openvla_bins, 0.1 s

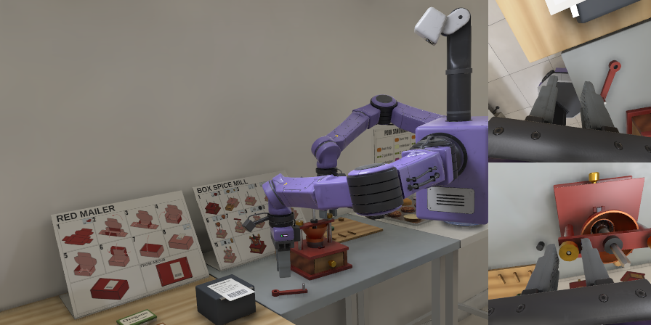R 276 168 1476, 7 99 15, -85 13 -51, 33. L 103 281 1177, 6 99 15, -6 -14 99, 34. Base. Camera 568, -7 -99 -15

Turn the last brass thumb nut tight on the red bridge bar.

128 128 128 128 128 128 0 128 128 128 128 128 128 92 128 128 128
